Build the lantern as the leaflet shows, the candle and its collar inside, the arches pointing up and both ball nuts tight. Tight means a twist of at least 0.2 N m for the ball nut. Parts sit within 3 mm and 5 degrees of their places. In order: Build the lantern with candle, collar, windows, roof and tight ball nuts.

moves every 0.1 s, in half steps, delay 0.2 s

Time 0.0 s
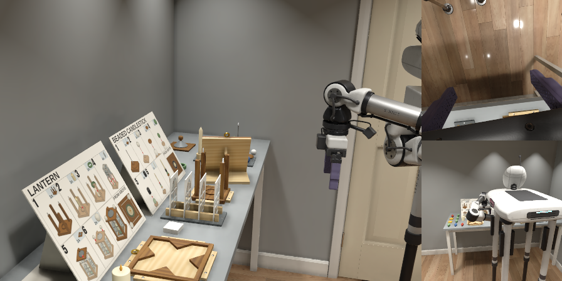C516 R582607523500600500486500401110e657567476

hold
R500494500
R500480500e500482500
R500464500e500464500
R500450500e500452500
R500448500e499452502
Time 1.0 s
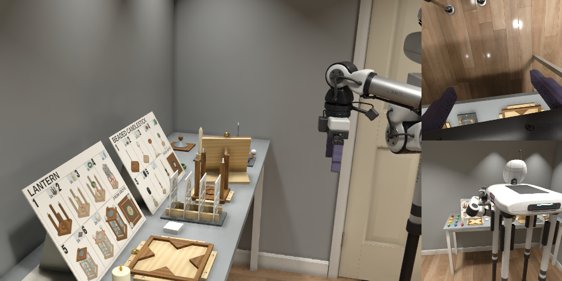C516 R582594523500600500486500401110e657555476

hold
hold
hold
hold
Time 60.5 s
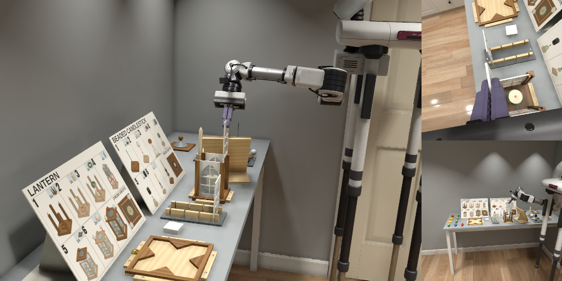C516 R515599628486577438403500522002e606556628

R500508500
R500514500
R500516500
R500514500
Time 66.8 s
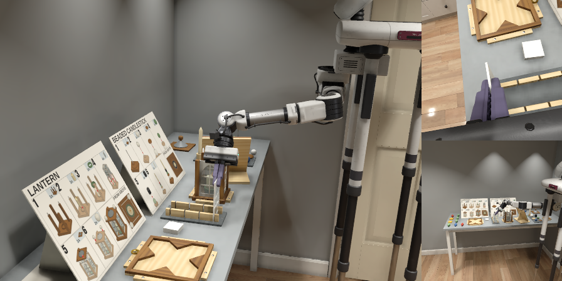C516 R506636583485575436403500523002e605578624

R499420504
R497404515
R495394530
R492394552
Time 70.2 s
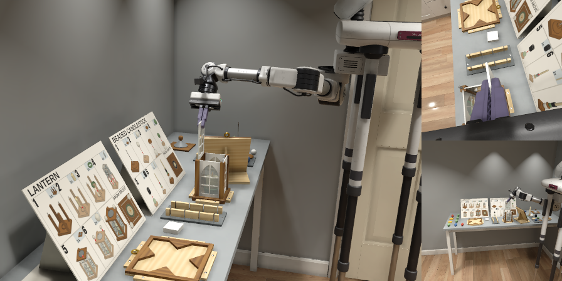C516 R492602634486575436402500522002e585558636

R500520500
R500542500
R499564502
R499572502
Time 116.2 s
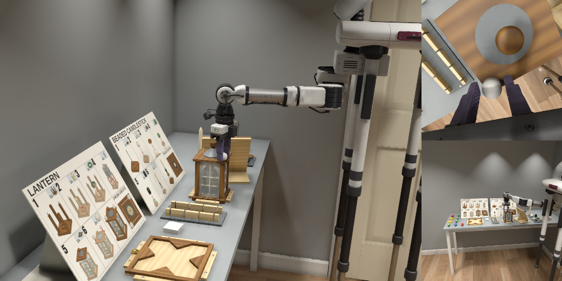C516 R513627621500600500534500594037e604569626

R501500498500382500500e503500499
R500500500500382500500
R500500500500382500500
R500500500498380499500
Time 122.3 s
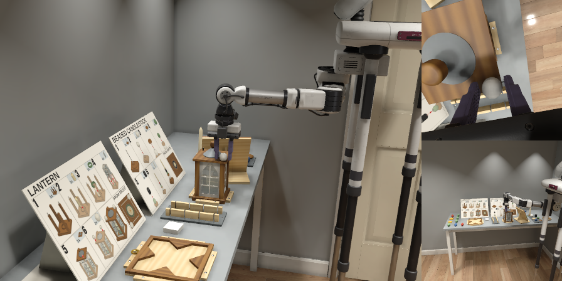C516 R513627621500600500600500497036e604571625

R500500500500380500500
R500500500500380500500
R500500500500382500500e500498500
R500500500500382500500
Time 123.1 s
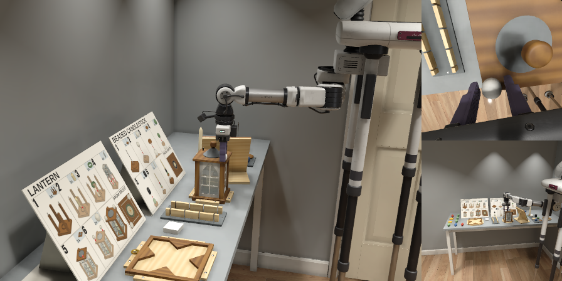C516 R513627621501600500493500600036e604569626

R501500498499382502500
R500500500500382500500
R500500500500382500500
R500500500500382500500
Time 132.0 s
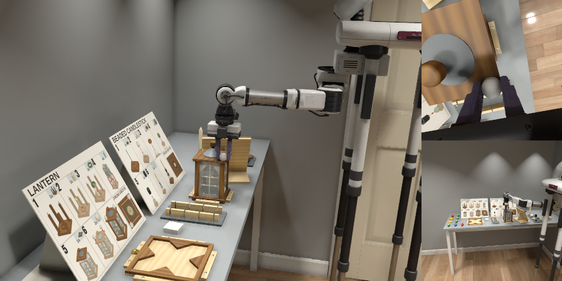C516 R513627621500600499595500469026e604572625

R499500502501538498500
R499500502501578498500
R499500502500598500500
R499500502500598500500
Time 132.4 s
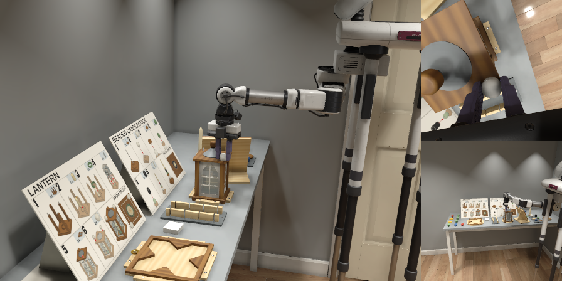C516 R513627621500600500584500445026e604573625

R499500502500600500500
R499500502502594501500
R500500500502562501500
hold
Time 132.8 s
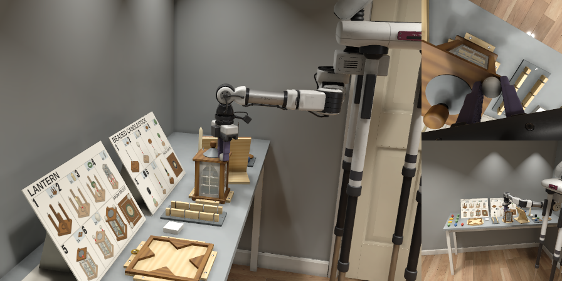C516 R513627621500600500531500405026e604573625

hold
hold
R499500502500500500510
hold
hold
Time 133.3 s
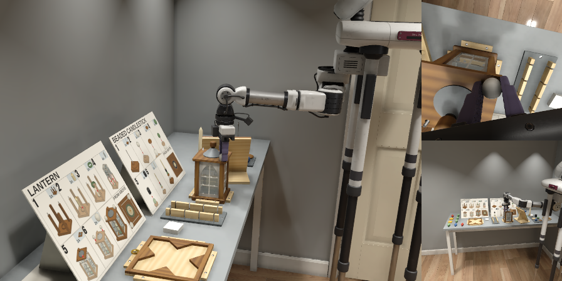C516 R513627621500600500520500402026e604574625

hold
R501500498500480500500
R501498498498442499500
R500498500498412499500
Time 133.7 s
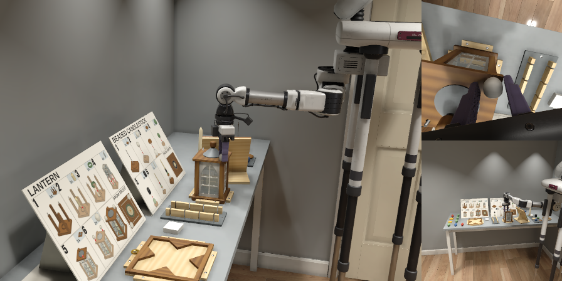C516 R513627621500600500521500402036e604574625

R499498502500402500500
R500500500500402500500
R501500498500402500500
R500500500500402500500
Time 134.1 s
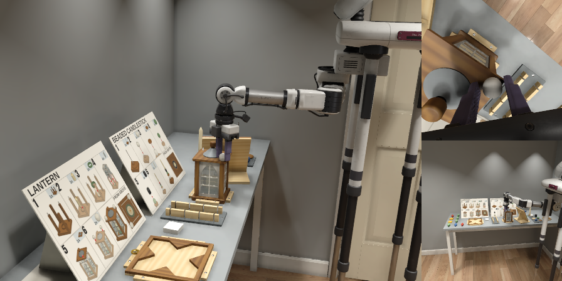C516 R513627621500600500572500431036e604572625

R500500500500400500500e500502500
R500500500500400500500
R500500500500402500500
R500500500500444500485
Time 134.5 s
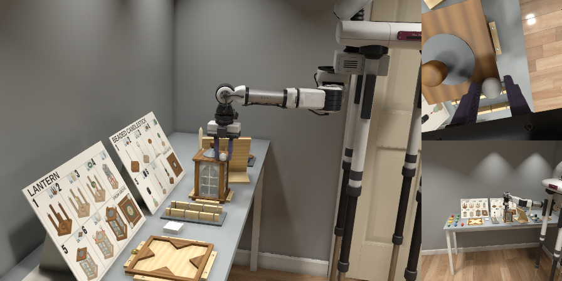C516 R513626621501600500600499493036e604572625

R500500500500516500500
R500500500500574500500
R500500500500598500500
R500500500500600500500
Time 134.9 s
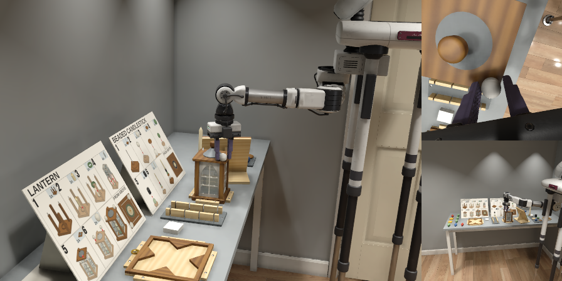C516 R513627621501600500599499512027e603572625

R500500500500600500500
R500500500500600500492
R500500500500600500500
R502500501500602500500
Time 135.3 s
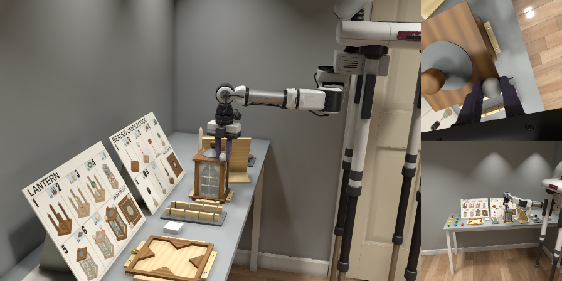C516 R513627621500600500584500446026e604572625

R499500502500602500500
R499500502500580500500
R498500503500542500500
hold
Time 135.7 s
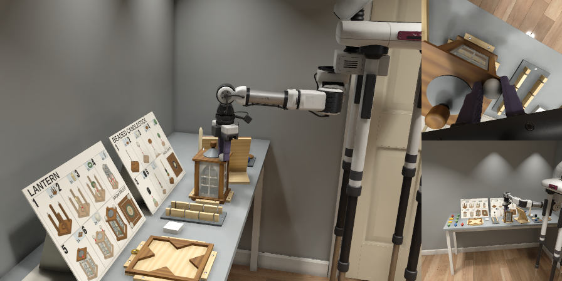C516 R514627620500600499530499405026e604573625

hold
R500500500500500500500
hold
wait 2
R500500500
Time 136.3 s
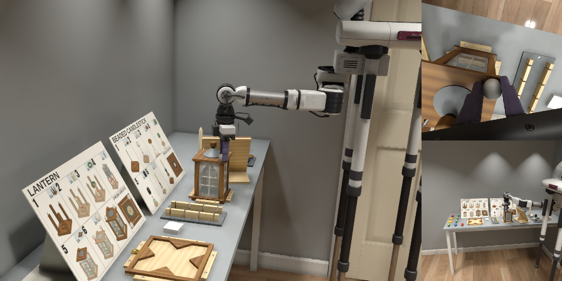C516 R514627620500600499521499402026e604573625

hold
hold
hold
R500500500500500500518
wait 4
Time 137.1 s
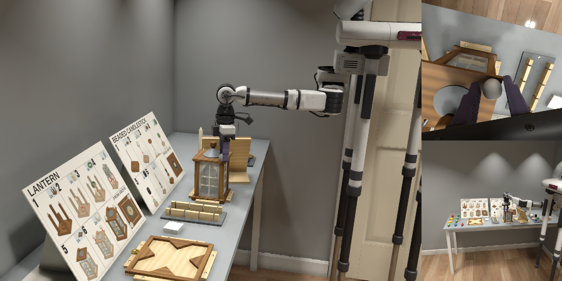C516 R514627620500600499521499402044e604573625

hold
R499476502502502501500
R495446504502500501500
R493412507499488502503
R489396514497474505500
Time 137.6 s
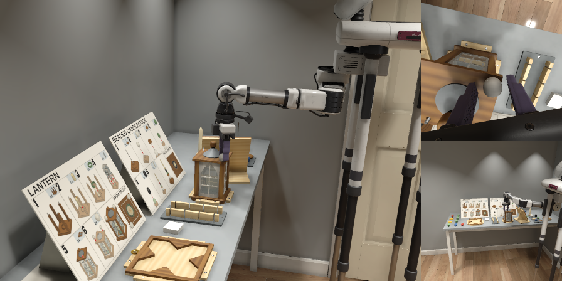C516 R513622620499600500520500402044e604571625

R472394532489456521500
R452404555484442540500
R434424576485434560503
R422438590491432573500
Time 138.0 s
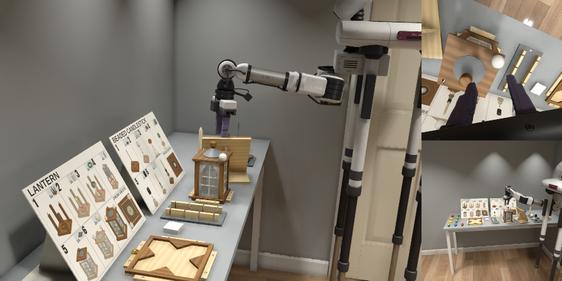C516 R508601627486599491547499412047e605560627

R416454600505430577500e506500499
R416464608520432575500e480514501
R420476612540434559500e449524510
R423484615555434543500
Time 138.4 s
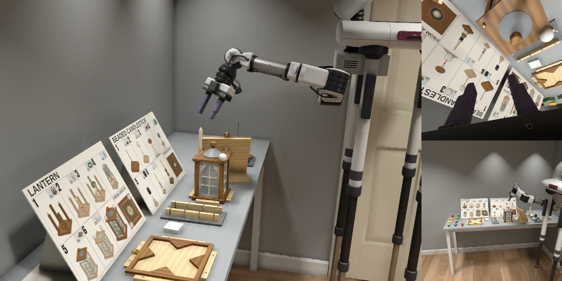C516 R492591647448582476576532444047e606558627

R425496616566434531500
R425502616571434527500
R427510617573434524500
R428516615573434519500
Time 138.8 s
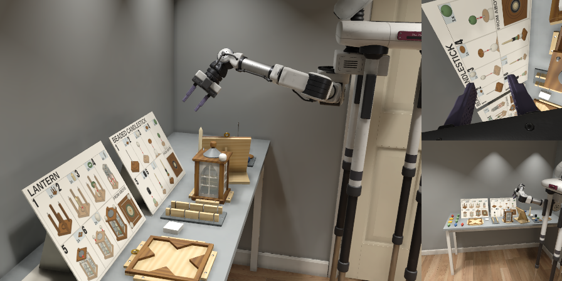C516 R477589670438576483577563503047e588563633

R430528615574434515500
R430536612573432512500
R432548608572432511500
R437558605571434508500
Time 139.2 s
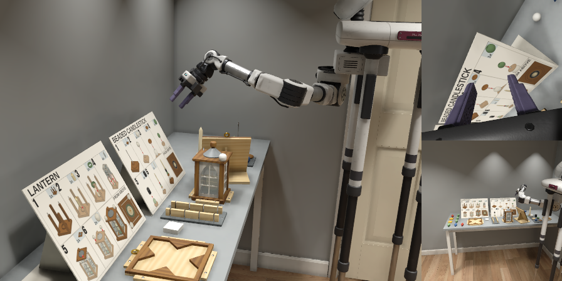C516 R462594694436576493554552566047e570572644

R442574596569436504500
R447586585565436499500
R455602573556434491500e452574578
R465614561546432484500
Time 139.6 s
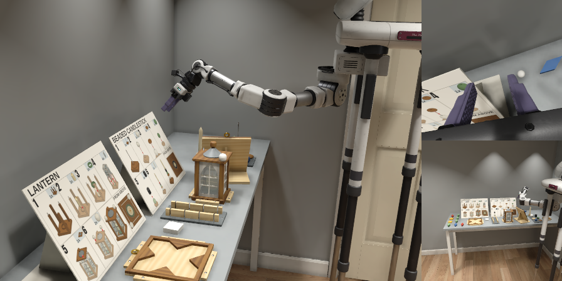C516 R450608713436577500514512598047e557586659

R476626544527428480500
R485628526510426478500
R492622512495430482500
R499612502487438487500
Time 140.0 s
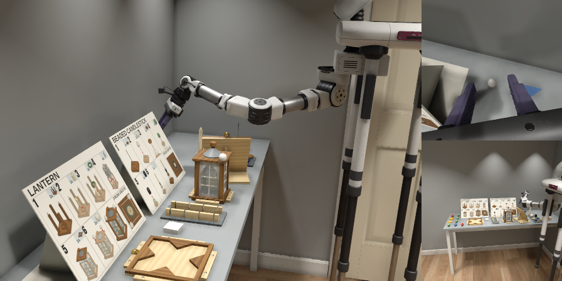C516 R445632724449585489465491593047e547596678

R502586497485454493500
R503558495491470496500
R501528496496484499500
hold
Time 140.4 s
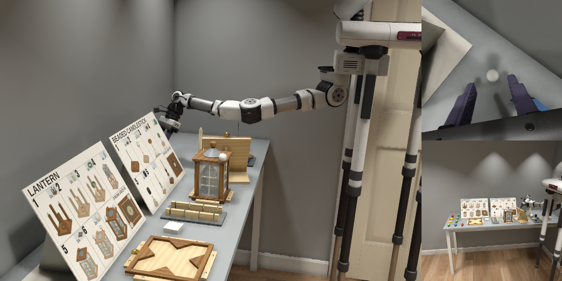C516 R444651724463587467435501576047e543599695

hold
R501500498
hold
R499504497
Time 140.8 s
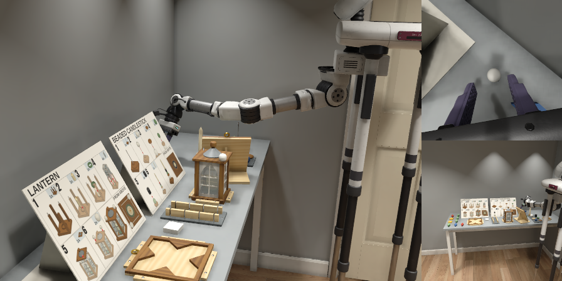C516 R444652724464587466433501574047e543600696

R493518496
R491538492502500501500
R486558489
R484564485502500501500
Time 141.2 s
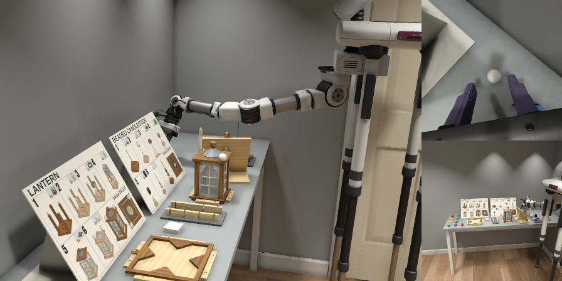C516 R443656723463587466433501574047e543601697

R483556486
R486538489
R492520495
R497508498
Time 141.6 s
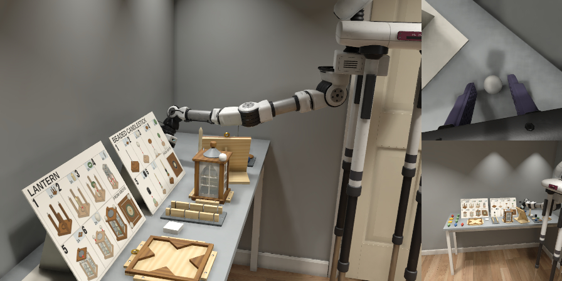C516 R440667720463587466433500574047e543605702

hold
hold
R500500500500500500474
hold
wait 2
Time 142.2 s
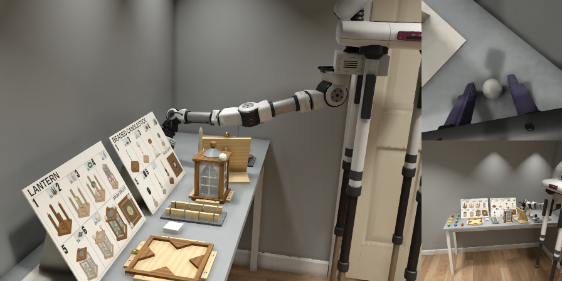C516 R440668720463587467433500574047e543605702

hold
hold
hold
hold
